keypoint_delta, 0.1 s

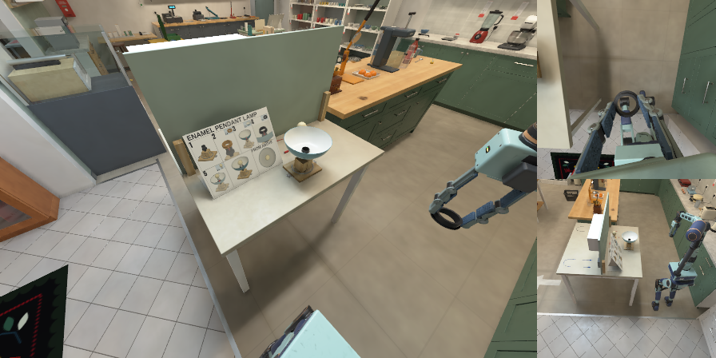R 415 343 220, 0 100 1, 79 1 -61, 49. Base. Head 48 47. Camera 670, 0 73 68, 100 0 0

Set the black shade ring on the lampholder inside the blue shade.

R499500501507500495495500504 B563486572 E500500
